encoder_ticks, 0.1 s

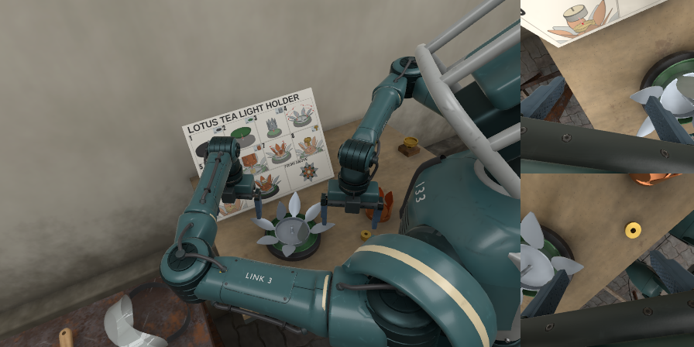R joints 99 17 -98 124 -86 80 -21, 287 -11 949, 0 1 -100, -79 -61 -1, 110. L joints 84 33 -81 84 84 -96 -2, 523 165 949, -1 2 -100, -80 -60 0, 110. Torso joints 386. Base. Camera -4 452 1571, 62 -45 -64, -66 -75 -11
3174,2244,929,3461,1065,2961,1804,110,2999,2422,1126,3008,3002,957,2025,110,386,0,0,2048

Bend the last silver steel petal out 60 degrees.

3206,2208,961,3390,1127,2983,1765,110,3041,2406,1121,3044,3036,933,2081,110,387,0,0,2048
